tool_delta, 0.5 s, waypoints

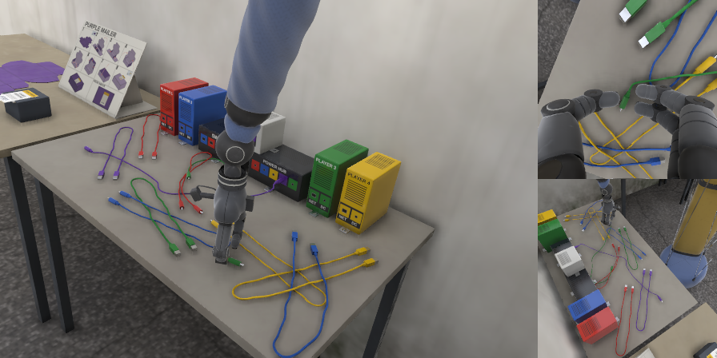R -28 643 778, -1 100 -1, 14 1 99, 22, tips 0 -23 159, 15 21 160, -15 22 160. Base. Camera 673, 5 50 87, 99 -11 0

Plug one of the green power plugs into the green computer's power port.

R502500525500500500499t500500500i500499501m500500500 B500500500
